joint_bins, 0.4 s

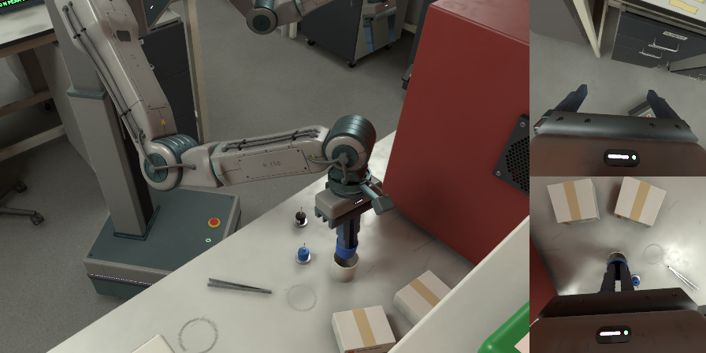R joints 38 33 77 22 -109 -143, 650 -543 104, 11 -12 -99, -74 -68 0, 9. L joints 38 8 81 24 -104 152, 717 247 85, 25 -28 -93, -55 -83 10, 110. Torso joints 829. Camera 591 -1078 773, -12 70 -70, 98 18 0

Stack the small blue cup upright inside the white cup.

125 126 125 125 136 128 27 128 128 128 128 128 128 255 128
